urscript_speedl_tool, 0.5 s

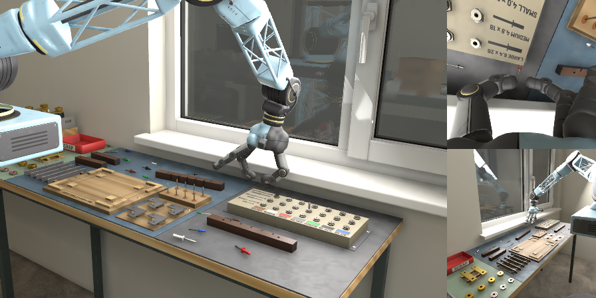R 113 459 1287, -18 98 5, -92 -19 35, 14, tips 0 -20 158, 30 124 157, 0 18 160, -30 125 157. Camera 509, 1 27 96, 100 -2 0

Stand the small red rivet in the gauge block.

speedl(in_tool([0.013, -0.003, 0.073, 0.00, 0.00, 0.00]), a=5)
rq_move(231)
set_thumb([0.000, 0.000, 0.000])
set_index([0.000, 0.000, 0.000])
set_middle([0.000, 0.000, 0.000])
set_ring([0.000, 0.000, 0.000])
